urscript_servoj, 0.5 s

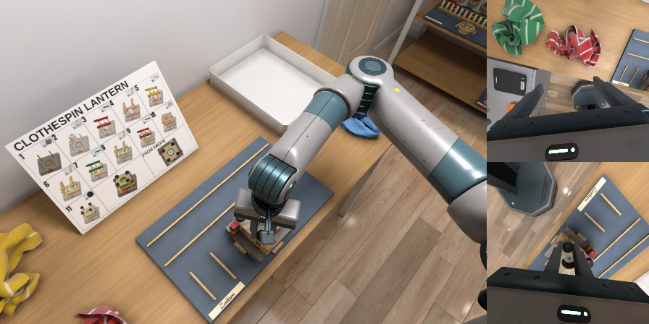R joints 87 48 -87 124 -92 91 -23, 498 -215 118, 0 0 -100, 99 15 0, 26. L joints 111 35 -98 81 -74 97 -135, 677 245 304, 0 0 -100, 0 -100 0, 128. Torso joints 731. Base. Camera 444 99 898, 18 -52 -83, -93 -37 3
servoj([1.5187, 0.8340, -1.5250, 2.1686, -1.5993, 1.5943, -0.3927]) # right
rq_move(204) # right
servoj([1.9413, 0.6132, -1.7120, 1.4090, -1.2866, 1.6916, -2.3486]) # left
rq_move(0) # left
set_torso([0.731])
set_base([0.000, 0.000, 0.0000])

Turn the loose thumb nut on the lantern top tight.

servoj([1.5182, 0.8356, -1.5171, 2.1695, -1.5961, 1.6007, 0.8491]) # right
rq_move(255) # right
servoj([1.9453, 0.6118, -1.7128, 1.4062, -1.2837, 1.6941, -2.3498]) # left
set_torso([0.728])
set_base([0.000, 0.000, -0.0006])
